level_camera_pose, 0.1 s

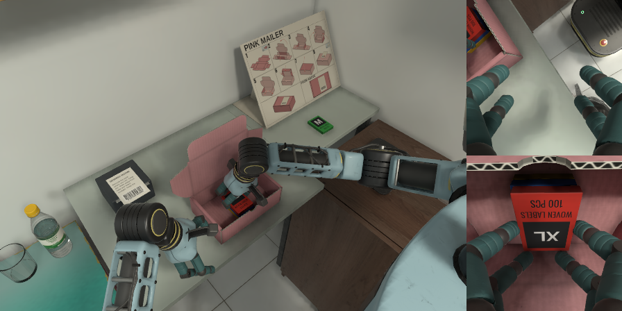R -4 741 562, -20 95 25, -77 0 -64, 50, tips 19 -31 131, 19 35 131, -19 20 129, -19 -20 130. L -75 671 353, 36 90 24, 9 23 -97, 70, tips 19 43 131, 19 -43 131, -19 -43 131, -19 43 131. Base. Camera 1639, -1 72 69, 100 1 0
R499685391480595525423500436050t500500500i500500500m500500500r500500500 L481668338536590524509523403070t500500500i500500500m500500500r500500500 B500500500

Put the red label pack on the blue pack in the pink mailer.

R499685390480595525423500436036t500501500i500498500m500501500r500499500 L479663345541586531520524405048t500488500i500512500m500512500r500488500
